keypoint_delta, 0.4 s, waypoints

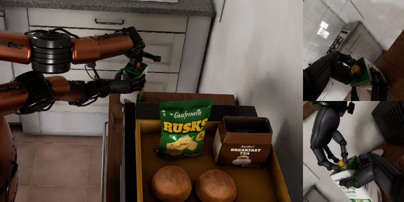R 30 996 1200, 49 6 87, 87 -4 -49, 59, tips 16 2 104, 17 74 105, 3 74 105, -10 74 102. L 38 961 1206, 3 100 7, -10 7 -99, 15, tips 1 -28 102, 20 -52 104, 3 -58 105, -11 -52 102. Camera 2019, 6 68 73, 100 -9 0

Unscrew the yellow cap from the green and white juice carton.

R500503500516501492489503506t501549486i500474496m500486498r500494500 L500503501502500513498502486t519489501i497521490m500510500r500500500
